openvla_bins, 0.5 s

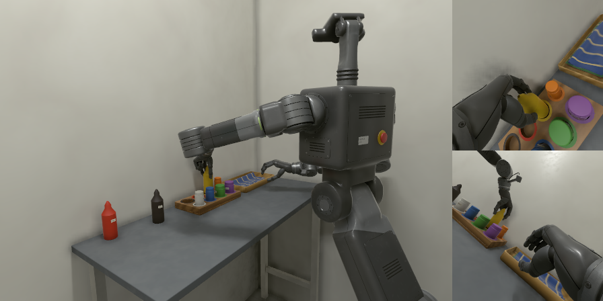R 208 131 1426, -73 62 28, -64 -77 2, 31, tips 15 24 124, 21 70 125, 4 70 125, -12 71 122, -28 73 109. L -90 119 1352, 13 97 21, 50 12 -86, 41, tips 15 -18 125, 24 -74 125, 6 -74 125, -10 -43 56, -22 -41 51. Base. Camera 448, -3 -99 -16

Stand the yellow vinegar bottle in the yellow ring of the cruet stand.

128 128 128 128 128 128 83 128 128 128 128 128 128 128 128 128 128 128 128 128 128 128 128 141 130 128 128 128 71 128 128 128 128 128 128 128 128 128 128 128 128 128 128 128 128 128 128
